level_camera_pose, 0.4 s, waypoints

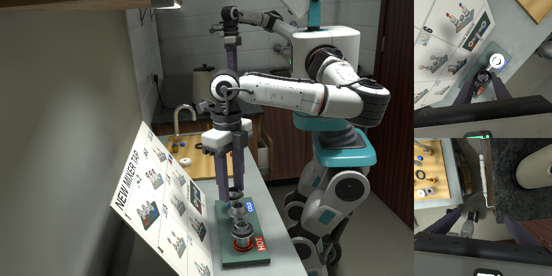R 97 297 1526, 0 100 0, 20 0 98, 128. L 24 416 682, 0 100 0, 66 0 75, 47. Base. Camera 1367, -3 37 93, 100 9 0
R524574632500600500520500598128 L506604420500600500566500575047 B500500500

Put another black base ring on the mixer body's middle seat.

L506605420500600500566500575042
